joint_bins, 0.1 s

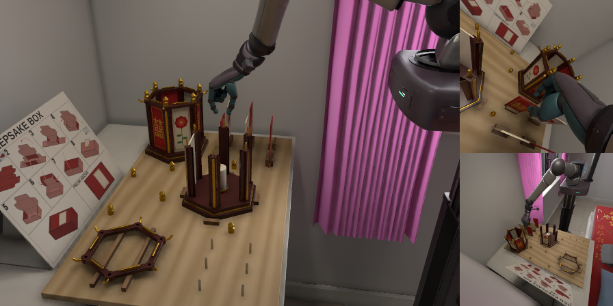R joints 11 72 -38 86 112 45 -113, 568 -284 187, 0 0 -100, 100 -3 0, 13, tips 15 27 125, 15 67 126, 7 44 74, -10 40 66, -22 39 60. Torso joints 969. Base. Camera 382 906 696, 12 -87 -48, -99 -13 0

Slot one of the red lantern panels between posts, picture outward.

129 131 130 126 131 127 126 28 128 130 128 128 126 128 128 128 128 128 128 128 128 128 128 128 128 128 128
